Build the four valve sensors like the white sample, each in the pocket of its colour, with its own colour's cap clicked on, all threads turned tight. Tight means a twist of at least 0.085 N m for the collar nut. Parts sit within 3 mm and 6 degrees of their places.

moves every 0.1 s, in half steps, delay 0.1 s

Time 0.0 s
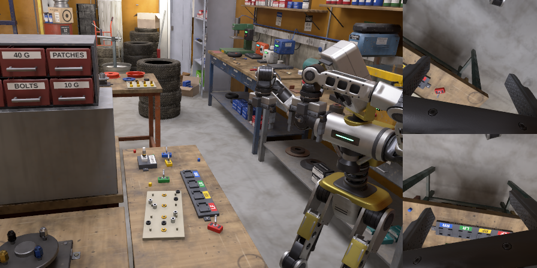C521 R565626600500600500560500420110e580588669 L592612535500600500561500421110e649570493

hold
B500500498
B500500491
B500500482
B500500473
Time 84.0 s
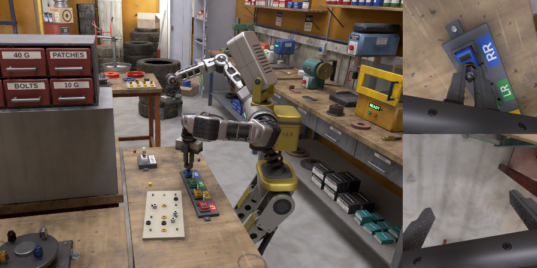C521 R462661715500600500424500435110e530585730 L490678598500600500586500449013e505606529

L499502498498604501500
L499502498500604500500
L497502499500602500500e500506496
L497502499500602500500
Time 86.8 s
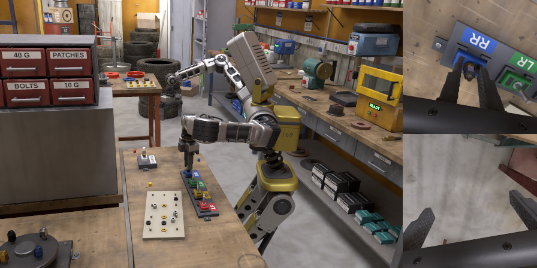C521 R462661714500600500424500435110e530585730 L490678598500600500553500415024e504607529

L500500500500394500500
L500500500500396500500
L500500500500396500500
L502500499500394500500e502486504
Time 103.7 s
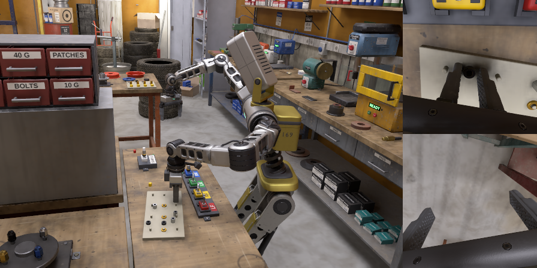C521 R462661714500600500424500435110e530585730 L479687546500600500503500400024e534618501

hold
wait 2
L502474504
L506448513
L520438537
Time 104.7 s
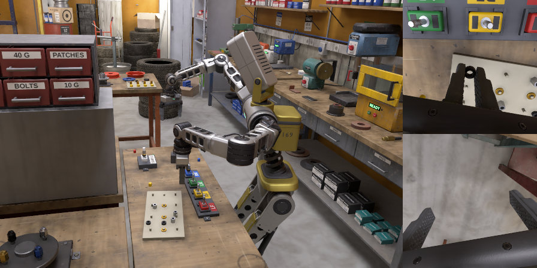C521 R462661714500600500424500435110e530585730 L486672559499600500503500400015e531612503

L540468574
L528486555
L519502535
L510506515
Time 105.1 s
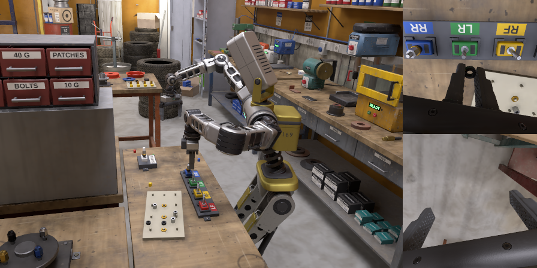C521 R462661714500600500424500435110e530585730 L493665573499600500503500400015e524607509

hold
L500502500
hold
hold
hold
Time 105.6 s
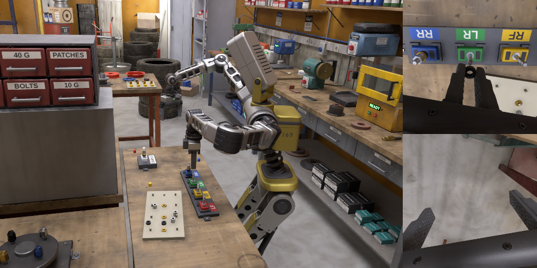C521 R462661714500600500424500435110e530585730 L495666576500600500503500400015e523607510

L500508500
L500516500
L502522499
L502522499
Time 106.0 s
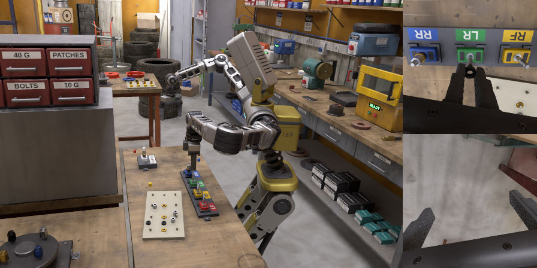C521 R462661714500600500424500435110e530585730 L495669576500600500503500400015e522608510

L500520500
L500522500
L500530500
L500536500e494506505
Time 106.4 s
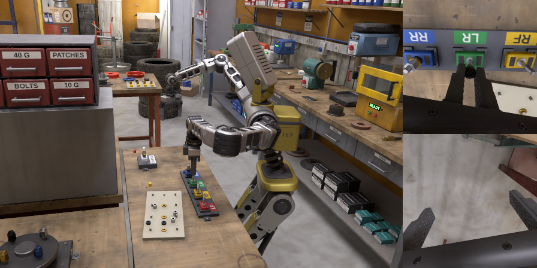C521 R462661714500600500424500435110e530585730 L495674576500600500503500400015e522610509

L500538500
L500532500
L500520500
hold
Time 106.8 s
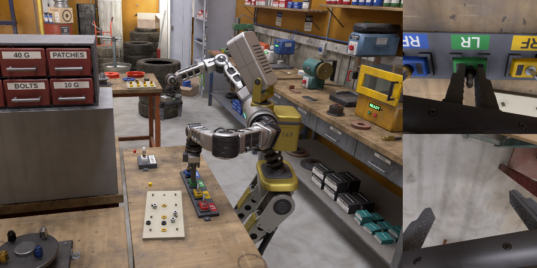C521 R462661714500600500424500435110e530585730 L495682576500600500503500400015e520612510

hold
hold
L500500500500500500514
hold
hold
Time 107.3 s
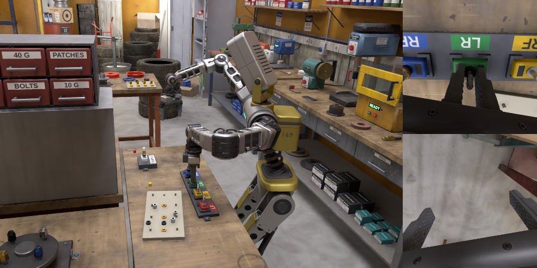C521 R462661714500600500424500435110e530585730 L495682576500600500503500400016e520612510

hold
L500484500
L500458500
L500440500
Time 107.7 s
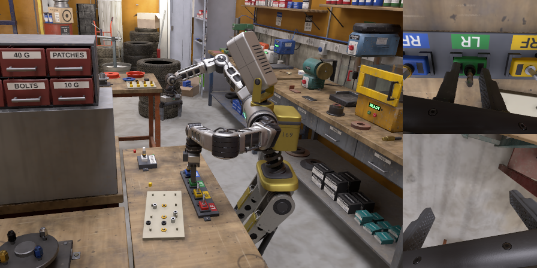C521 R462661714500600500424500435110e530585730 L495679576500600500503500400029e521612510

L500432500
L492442488
L481464469500498500500
L467488449500494500500
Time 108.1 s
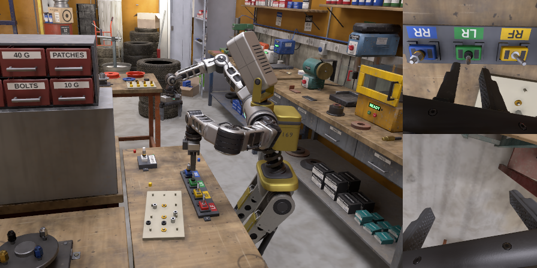C521 R462661715500600500424500435110e530585730 L494666574500600500503500400029e523608509

L455508433500492500500e530510479
L450520424500492500500
L449524420498494501500
L449526420498494501500
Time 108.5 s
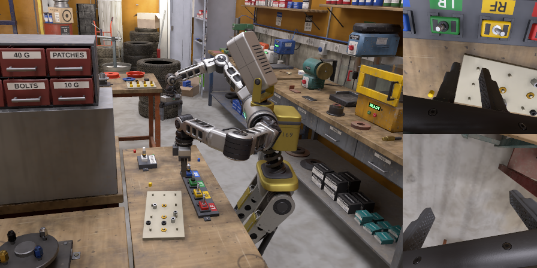C521 R462661714500600500424500435110e530585730 L484668559500600501508501400029e530610504

L447526421500492500500
L448526423500492500500
L453528429498492501500
L464530442498494501500
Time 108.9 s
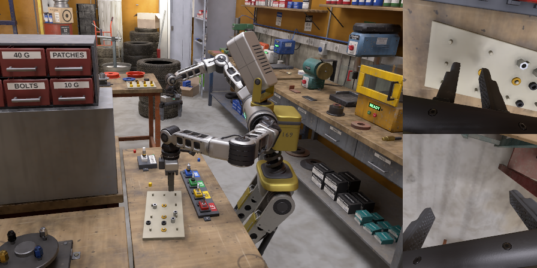C521 R462661714500600500424500435110e530585730 L473674542500600501514501401029e533614502

L477530465
L488522484
L495510494
L499502498
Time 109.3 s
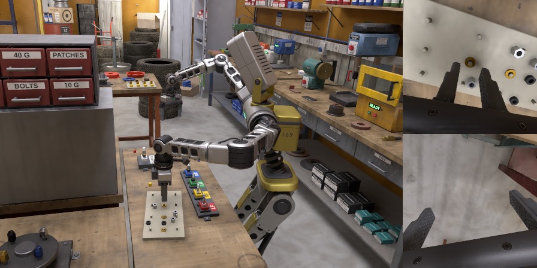C521 R462661714500600500424500435110e530585730 L469679535500600500516500401029e532616502

hold
L501500502500498500500
hold
L500500500
L500506500
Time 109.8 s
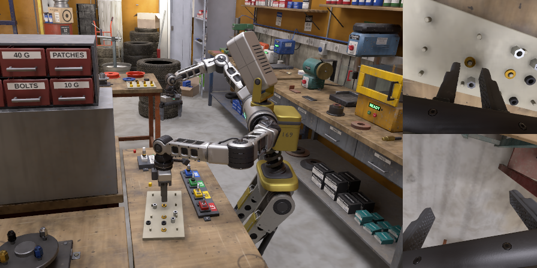C521 R462661714500600500424500435110e530585730 L468679535500600500517500401029e532616502

L502514499
L502520499
L500520500
L500518500e500500500
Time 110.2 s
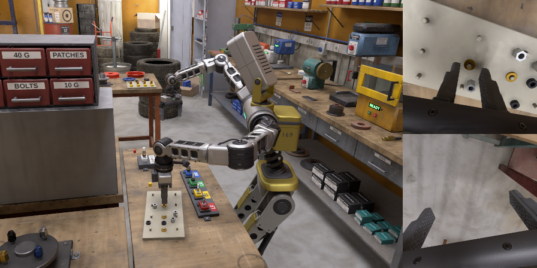C521 R462661714500600500424500435110e530585730 L469681535500600500517500401029e532617502

L500516500e500498500
L501514502e498500501
L500516500
L500512500
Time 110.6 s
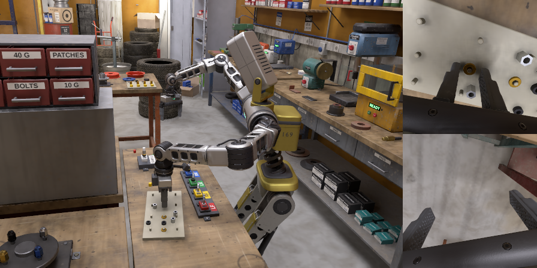C521 R462661714500600500424500435110e530584730 L469686535500600500517500401029e532617502

L500506500
hold
hold
L500500500500500500471
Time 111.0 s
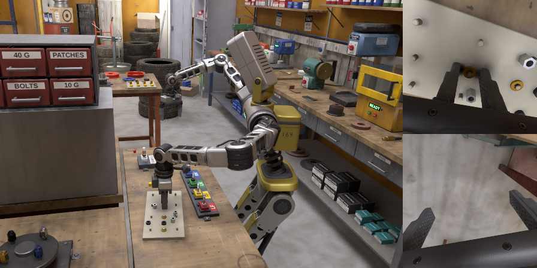C521 R462661714500600500424500435110e530585730 L469687535500600500517500401029e531618502

hold
hold
hold
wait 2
L498474501
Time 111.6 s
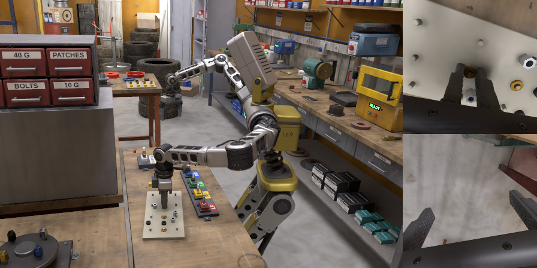C521 R462661714500600500424500435110e530585730 L469687535500600500517500401018e531618502

L502448504
L512442516
L523448534
L535456554
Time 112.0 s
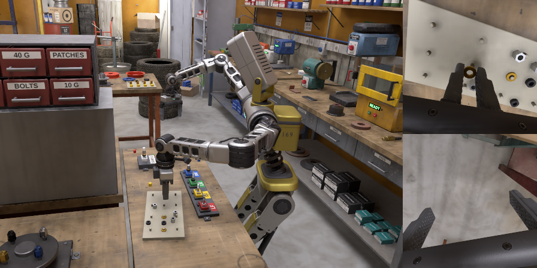C521 R462661714500600500424500435110e530585730 L470677538500600500517500401018e533616502

L547466571
L551472580e494484505
L552476581e485478511
L552478581
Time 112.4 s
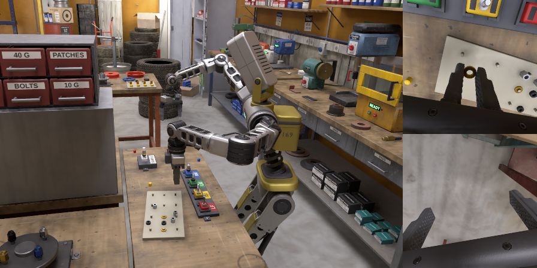C521 R462661714500600500424500435110e530585730 L480670553499600499517500401018e532613502

L553478579
L551482575
L544486570
L531500552
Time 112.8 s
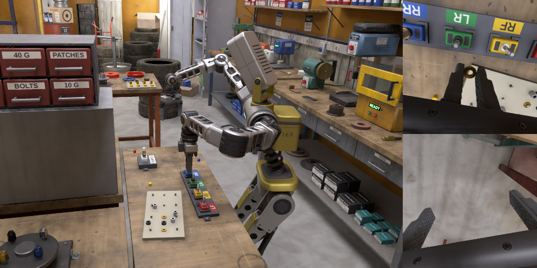C521 R462661714500600500424500435110e530585730 L492666570500600499517499401018e527609506

L518510529
L508510512
L502504504
hold
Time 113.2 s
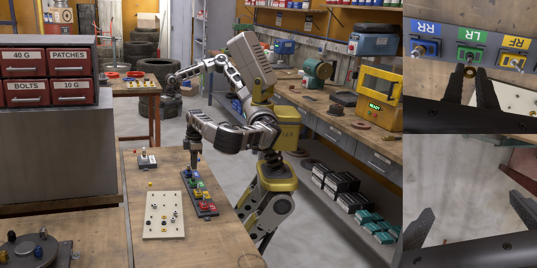C521 R462661714500600500424500435110e530585730 L495667576500600500517500401018e522607510

hold
L500508500e499498503
L500518500
L500520500
L502520499
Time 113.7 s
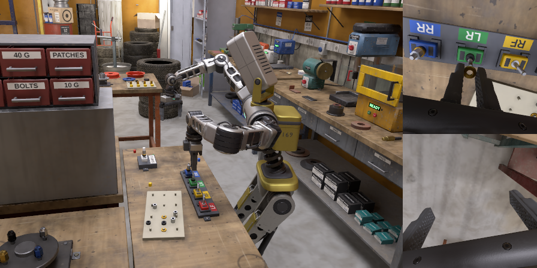C521 R462661714500600500424500435110e530585730 L495669576500600500517500401018e522607510

L502520499
L500522500
L500526500
L500528500
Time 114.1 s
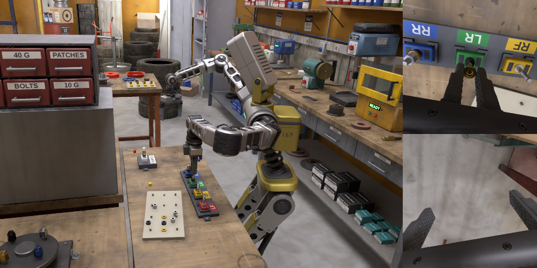C521 R462661714500600500424500435110e530585730 L496673576500600500517500401018e522609510

L500528500
L500526500
L500516500
hold
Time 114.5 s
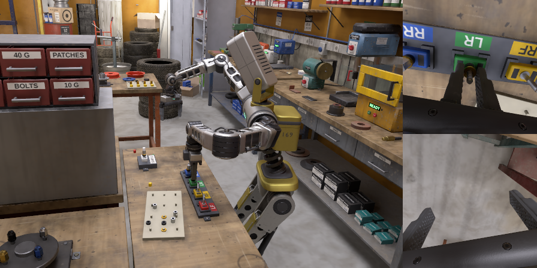C521 R462661714500600500424500435110e530585730 L496679576500600500517500401018e521612510

hold
L500500500500500500511
hold
hold
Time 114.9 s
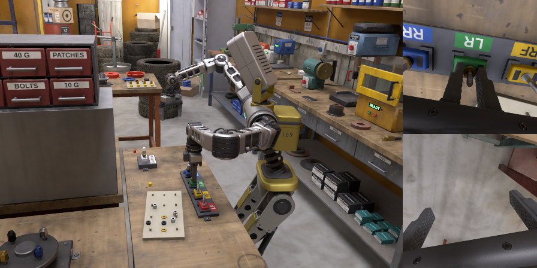C521 R462661714500600500424500435110e530585730 L496680576500600500517500401019e521612510

hold
L500496500
L500470500e506478499
L499442498e511470499
L499430498
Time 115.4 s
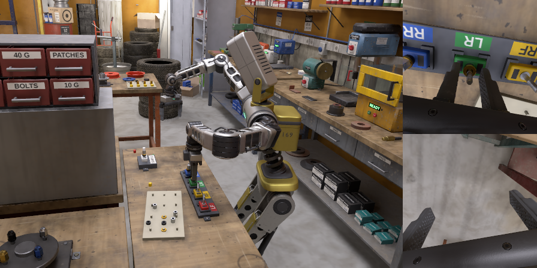C521 R462661714500600500424500435110e530585730 L496679576500600500517500401029e521610510

L498434492
L491456467500498500500
L483480437500494500500
L477500415500492500500
